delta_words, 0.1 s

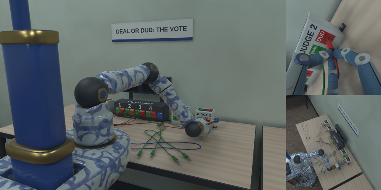R 327 449 1226, 43 26 87, -11 97 -24, 1, tips 0 -9 146, 8 4 145, -8 3 145. Base. Camera 489, 0 21 98, 100 2 0

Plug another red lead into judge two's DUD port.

R right 1 away 2 tipaway 0 close 1t500505498i494497497m507497497 B500500500
